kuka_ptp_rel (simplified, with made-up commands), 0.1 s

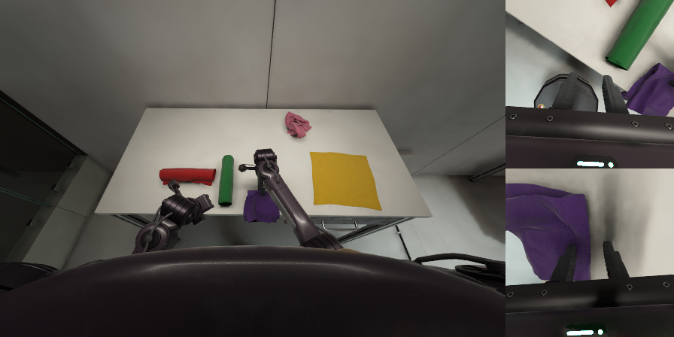R joints 14 -9 -23 69 18 -94 97, 463 -44 909, -15 -1 -99, 99 0 -15, 36. L joints -34 19 -11 134 -8 -78 59, 333 185 1021, 34 0 -94, 47 -87 17, 34. Torso joints 945. Base. Head 0 58. Camera 122 1 1641, 53 0 -85, 0 -100 0

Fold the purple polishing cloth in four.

R: PTP_REL {A1 1.34, A2 0.06, A3 3.21, A4 -1.68, A5 -16.03, A6 0.32, A7 13.08}
L: PTP_REL {A1 -0.01, A2 0.07, A3 -0.03, A4 -0.07, A5 0.03, A6 0.10, A7 0.04}
